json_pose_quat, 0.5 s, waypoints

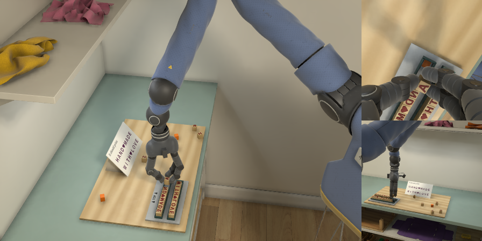R 551 -513 864, -7 5 -100, -98 18 8, 6, tips 0 -15 176, 15 9 176, -15 17 179. Base. Camera 1017 576 1920, -36 -74 -57, -90 43 1
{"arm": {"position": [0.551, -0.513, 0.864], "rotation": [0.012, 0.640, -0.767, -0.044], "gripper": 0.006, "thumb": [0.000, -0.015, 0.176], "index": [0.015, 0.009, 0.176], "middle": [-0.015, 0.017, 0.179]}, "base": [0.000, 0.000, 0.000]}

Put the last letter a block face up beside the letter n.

{"arm": {"position": [0.554, -0.509, 0.855], "rotation": [0.010, 0.639, -0.768, -0.044], "gripper": 0.000, "thumb": [0.000, -0.009, 0.174], "middle": [-0.015, 0.008, 0.176]}}
